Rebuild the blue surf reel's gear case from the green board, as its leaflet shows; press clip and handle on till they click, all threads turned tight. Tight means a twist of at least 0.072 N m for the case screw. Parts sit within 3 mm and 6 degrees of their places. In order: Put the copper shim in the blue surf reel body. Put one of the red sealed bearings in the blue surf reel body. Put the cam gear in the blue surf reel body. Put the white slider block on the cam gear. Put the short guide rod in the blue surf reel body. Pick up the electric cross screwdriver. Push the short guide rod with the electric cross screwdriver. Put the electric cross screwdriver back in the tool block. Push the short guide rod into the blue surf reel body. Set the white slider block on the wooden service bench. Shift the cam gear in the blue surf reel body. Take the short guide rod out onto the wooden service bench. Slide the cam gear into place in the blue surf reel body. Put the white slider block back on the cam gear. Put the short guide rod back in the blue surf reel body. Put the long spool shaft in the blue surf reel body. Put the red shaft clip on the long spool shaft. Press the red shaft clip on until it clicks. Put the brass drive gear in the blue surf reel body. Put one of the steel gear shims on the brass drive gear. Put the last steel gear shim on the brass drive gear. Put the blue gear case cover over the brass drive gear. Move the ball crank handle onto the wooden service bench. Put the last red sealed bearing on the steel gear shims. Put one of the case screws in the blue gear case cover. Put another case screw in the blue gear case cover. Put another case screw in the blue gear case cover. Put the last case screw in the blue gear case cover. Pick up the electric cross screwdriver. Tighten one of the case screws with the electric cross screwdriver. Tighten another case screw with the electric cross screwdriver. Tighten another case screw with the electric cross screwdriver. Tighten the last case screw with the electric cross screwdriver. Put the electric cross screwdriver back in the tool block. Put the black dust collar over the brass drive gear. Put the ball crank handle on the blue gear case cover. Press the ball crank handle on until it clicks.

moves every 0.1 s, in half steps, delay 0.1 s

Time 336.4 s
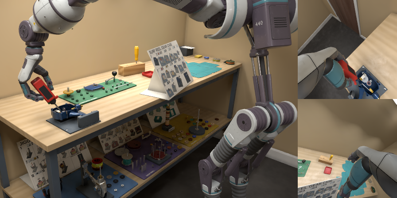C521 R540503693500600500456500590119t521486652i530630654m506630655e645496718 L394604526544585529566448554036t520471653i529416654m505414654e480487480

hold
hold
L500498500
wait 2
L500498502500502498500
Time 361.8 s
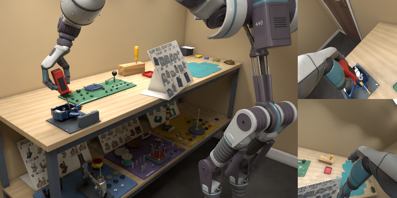C521 R540503693500600500456500590119t521486652i530630654m506630655e645496718 L407601543524596512577474557036t521471653i530416654m506414654e482473485

hold
L502498500
hold
hold
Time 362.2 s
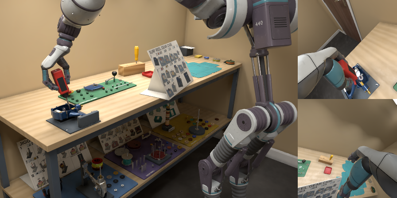C521 R540503693500600500456500590119t521486652i530630654m506630655e645496718 L407601542524596512577473557036t521471653i530416654m506414654e482473485

hold
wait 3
L498494500t504466489m500513495
L496490499
L495484497
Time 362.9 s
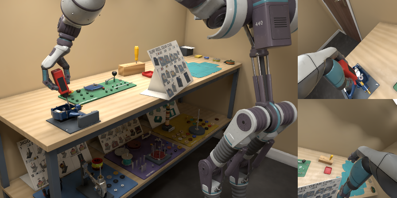C521 R540503693500600500456500590119t521486652i530630654m506630655e645496718 L407600542524596512577473557036t521471653i530416654m506414654e482473485

L497482482506498499500
L494484467514498497500
L489492451518496497500
L485500444520494496500
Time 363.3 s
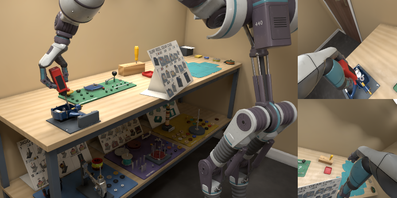C521 R540503693500600500456500590119t521486652i530630654m506630655e645496718 L405598539525595517577470557036t522471653i529416654m506415654e485471482

L480506441519494494500
L480510447517494495500
L485512462511496496500
L490510480
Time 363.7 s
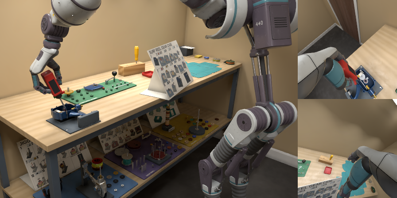C521 R540503693499600500456500590119t521486652i530630654m506630655e645496718 L402599528528591531573459555036t522471653i529416654m506415654e489473476

L495510495
L498510500
L502508502
L502504502
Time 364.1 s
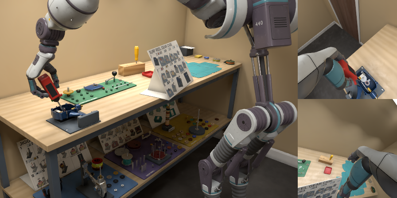C521 R540503693500600500456500590119t521486652i530630654m506630655e645496718 L400602526529590533572457555036t522471653i529416654m506415654e488476476

hold
hold
hold
hold
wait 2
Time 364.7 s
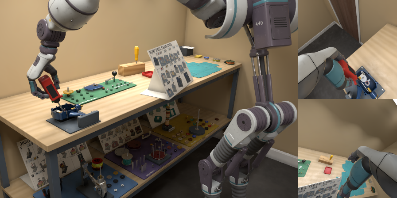C521 R540503693500600500456500590119t521486652i530630654m506630655e645496718 L401603526528590533572458555036t522471653i529416654m506415654e488476476

hold
L504498497503500504500
L507498497503498507500
L507498497503498507500
L506500499
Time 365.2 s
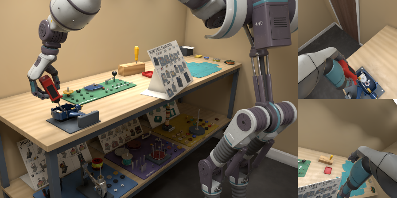C521 R540503693500600500456500590119t521486652i530630654m506630655e645496718 L401603526525591534573459555036t522471653i529416654m506415654e490475475

L502500502502500502500
hold
Lt502466489
hold
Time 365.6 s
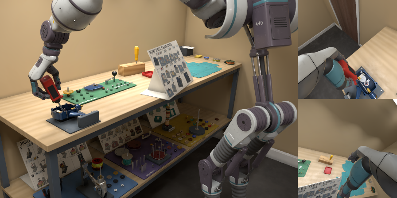C521 R540503693500600500456500590119t521486652i530630654m506630655e645496718 L402603526524590536574459554036t522471653i529416654m506415654e490474475

hold
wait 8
L502498500
hold
L502496502
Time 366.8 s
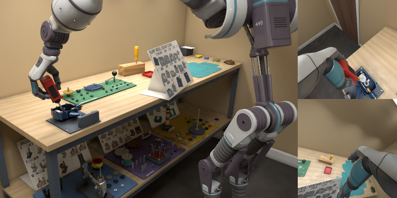C521 R540503693500600500456500590119t521486652i530630654m506630655e645496718 L402603526524590536574459554036t521471653i529416654m506414654e490474475

hold
L502496502
L502498502
L502498502
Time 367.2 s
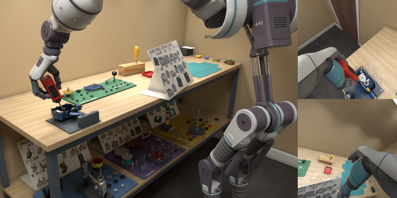C521 R540503693500600500456500590119t521486652i530630654m506630655e645496718 L402603526524590536574459554036t521471653i529416654m506414654e491474475

L502496502
L502496502
L503496504
hold
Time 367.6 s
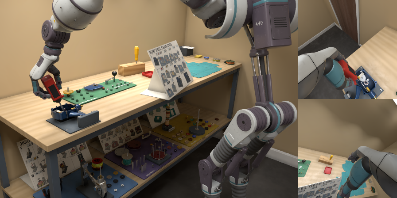C521 R540503693500600500456500590119t521486652i530630654m506630655e645496718 L403603526524590535574459554036t521471653i529416654m506414654e491474475

hold
L502498502
hold
hold
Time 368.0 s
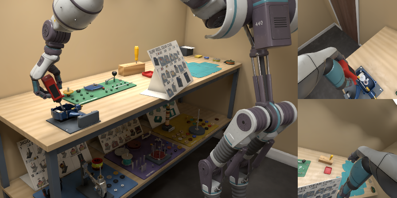C521 R540503693500600500456500590119t521486652i530630654m506630655e645496718 L403602527524591535574460554036t521471653i529416654m506414654e491473475

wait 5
L502496502
hold
hold
hold
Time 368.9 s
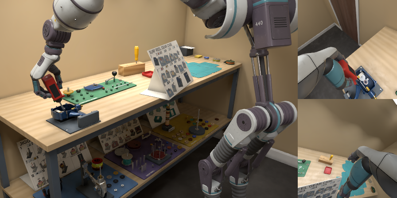C521 R540503693500600500456500590119t521486652i530630654m506630655e645496718 L403602527524591535574460554036t521471653i529416654m506414654e491473475

L502496502
L503494504
L502492502500500500500
L502494502498500502500
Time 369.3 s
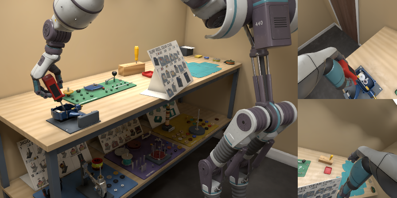C521 R540503693500600500456500590119t521486652i530630654m506630655e645496718 L403602528524590535574459554036t521471653i529416654m506414654e491473475

L502494502e504500497
L502494502
L502492502498500500500
hold
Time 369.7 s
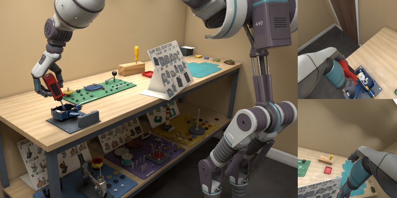C521 R540503693500600500456500590119t521486652i530630654m506630655e645496718 L404601528523591535574461555036t521471653i529416654m506414654e492472475

L503494504498500500500
L503494504
hold
L502496500500500502500
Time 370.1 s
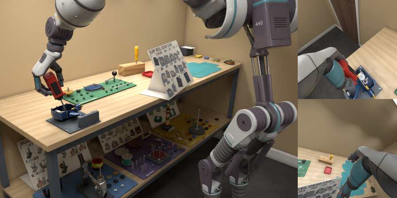C521 R540503693500600500456500590119t521486652i530630654m506630655e645496718 L404600528522592533574462555036t521471653i529416654m506414654e492471475

hold
hold
hold
hold
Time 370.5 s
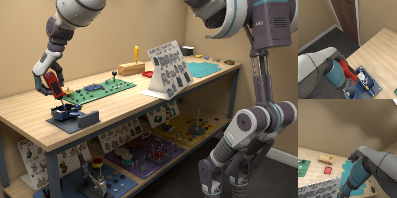C521 R540503693500600500456500590119t521486652i530630654m506630655e645496718 L404600528522592534574462555036t521471653i529416654m506414654e492471475

hold
L499490516492502500500
L499480535484506499500
L502480553480506500500
L505486558478504500500
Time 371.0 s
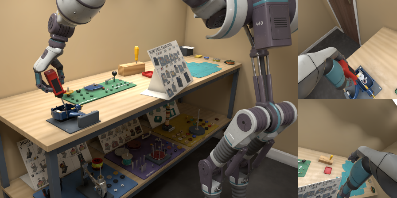C521 R540503692500600500456500590119t521486652i530630654m506630655e645496718 L404597532523594526576466556036t521471653i529416654m506414654e490470478

L505494556480504500500
L501500547485504497500
L501508528491504498500
L502514512
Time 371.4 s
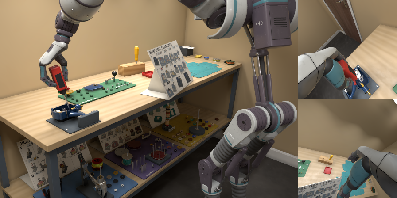C521 R540503693500600500456500590119t521486652i530630654m506630655e645496718 L405597543524596512577473558036t521471653i529416654m506414654e483471485

L505514503
L504510501
L502506502
hold
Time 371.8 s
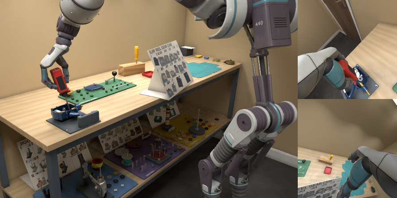C521 R540503693500600500456500590119t521486652i530630654m506630655e645496718 L405600543524596512578474557036t521471653i529416654m506414654e481473486

hold
hold
L502498500
hold
hold
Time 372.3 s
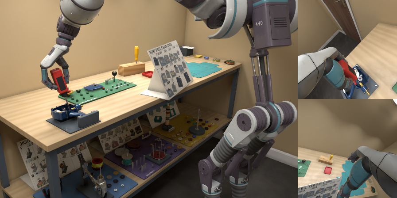C521 R540503693500600500456500590119t521486652i530630654m506630655e645496718 L405600544524596512578474557036t521471653i529416654m506414654e481473486

hold
L500498498
L500498498502500498500
L500498498
hold
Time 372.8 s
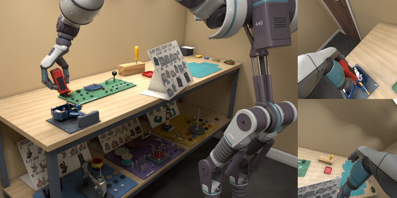C521 R540503693500600500456500590119t521486652i530630654m506630655e645496718 L405600544525596512577473557036t521471653i529416654m506414654e481473486

hold
L502498500
hold
L502498498
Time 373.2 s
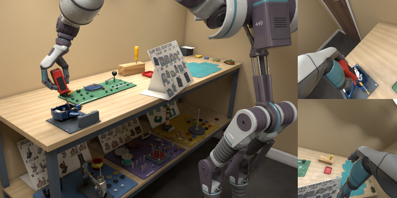C521 R540503693500600500456500590119t521486652i530630654m506630655e645496718 L406601543525596512577473557036t521471653i529416654m506414654e481473486

hold
hold
L502498500
hold
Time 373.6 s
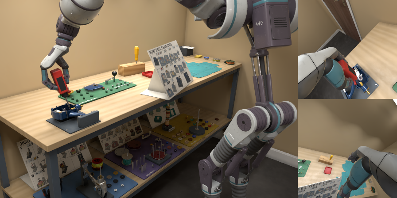C521 R540503693500600500456500590119t521486652i530630654m506630655e645496718 L406601543525596512577473557036t521471653i529416654m506414654e481473486

hold
L502496498
hold
L502498500
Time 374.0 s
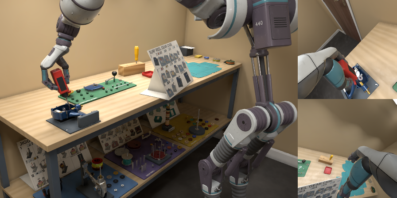C521 R540503693500600500456500590119t521486652i530630654m506630655e645496718 L406600543525596512577473557036t521471653i529416654m506414654e481473486

L502498500
hold
hold
L502498500
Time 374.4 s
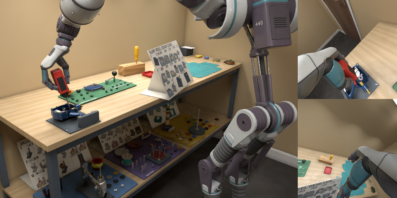C521 R540503693500600500456500590119t521486652i530630654m506630655e645496718 L406601543525596512577473557036t521471653i529416654m506414654e481472486

hold
hold
hold
L502498498
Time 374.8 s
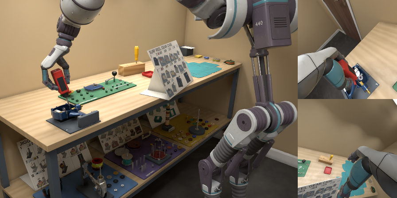C521 R540503693500600500456500590119t521486652i530630654m506630655e645496718 L406601543525596512577473557036t521471653i529416654m506414654e481472486

hold
hold
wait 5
L500496500
L500494500
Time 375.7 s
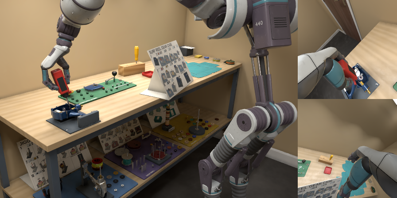C521 R540503693500600500456500590119t521486652i530630654m506630655e645496718 L407601542525596512577473557036t521471653i529416654m506414654e482472486

L498490500
L497484496
L495482483506498501500
L494486467514498499500t503466489m500512496
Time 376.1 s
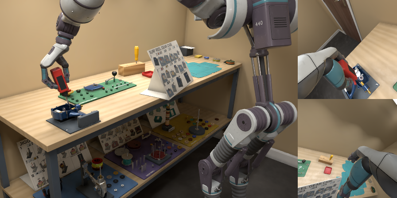C521 R540503693500600500456500590119t521486652i530630654m506630655e645496718 L406599542525596513577472557036t521471653i529416654m506414654e482471486

L489492451518496497500e528500466
L483498442519494494500
L479506443519494494500
L480512449517494495500
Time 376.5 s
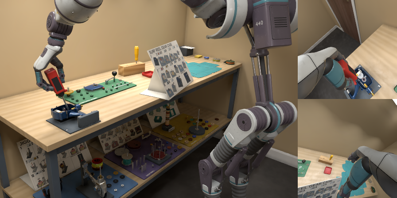C521 R540503693499600500456500590119t521486652i530630654m506630655e645496718 L403598532527593526574462556036t521471653i529415654m505414654e488471479

L483512465
L488510482504498499500
L495510495
L500510500
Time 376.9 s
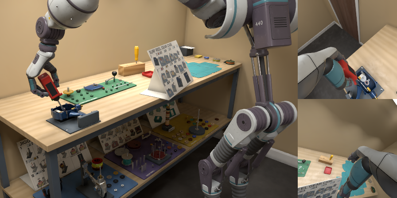C521 R540503693500600500456500590119t521486652i530630654m506630655e645496718 L400601526529590533572457555036t521471653i529415654m505414654e489475476

L502508502498500502500
L500504502
hold
hold
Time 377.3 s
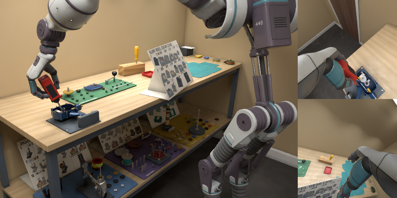C521 R540503693500600500456500590119t521486652i530630654m506630655e645496718 L400603526528590533572458555036t521471653i529415654m505414654e488475477

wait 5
L504500499
L504500501500502498500
hold
L502498500500500500500
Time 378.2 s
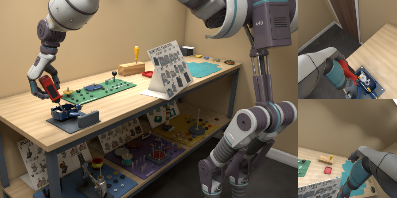C521 R540503693500600500456500590119t521486652i530630654m506630655e645496718 L401603526529590532572457554036t521471653i529415654m505414654e488475477

L502498500
hold
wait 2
L498498500
hold
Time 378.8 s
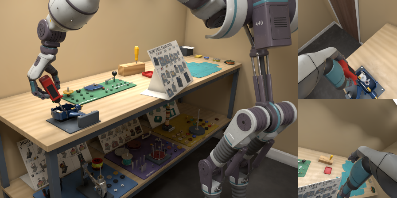C521 R540503693500600500456500590119t521486652i530630654m506630655e645496718 L401603526528590532572458555036t521471653i529415654m505414654e488475477

hold
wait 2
L502498502
hold
L502496502
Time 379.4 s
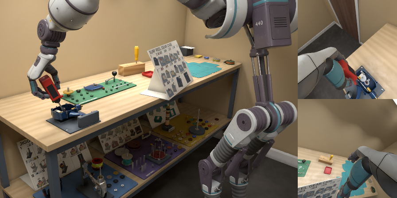C521 R540503693500600500456500590119t521486652i530630654m506630655e645496718 L401603527528590532572458554036t521471653i529415654m505414654e488475477

L500496502
L502496502
L502498502
L502498502
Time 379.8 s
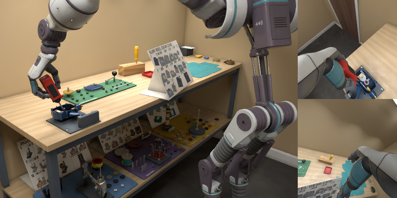C521 R540503693500600500456500590119t521486652i530630654m506630655e645496718 L401603527528590532572458555036t521471653i529415654m505414654e488475477

L501496504
hold
L502498502
L504498501
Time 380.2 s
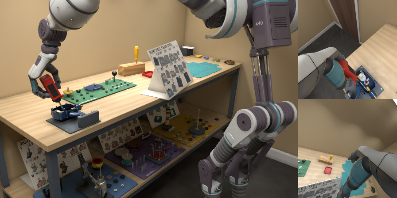C521 R540503693500600500456500590119t521486652i530630654m506630655e645496718 L401602528528590532572458555036t521471653i529415654m505414654e488475477

L503496504
hold
hold
hold
